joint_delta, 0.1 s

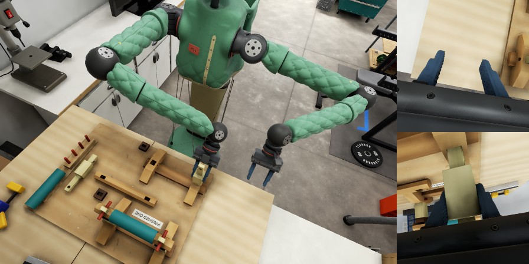R joints 102 0 -110 104 -129 82 -67, 716 259 137, 71 0 -70, 0 100 0, 42. L joints 38 87 -38 131 -117 67 48, 648 484 199, 57 1 -82, 2 -100 0, 58. Torso joints 864. Base. Camera 1084 326 1018, -54 -15 -83, -41 91 10

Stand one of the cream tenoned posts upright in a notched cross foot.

R492498492497490497506490 B500500500
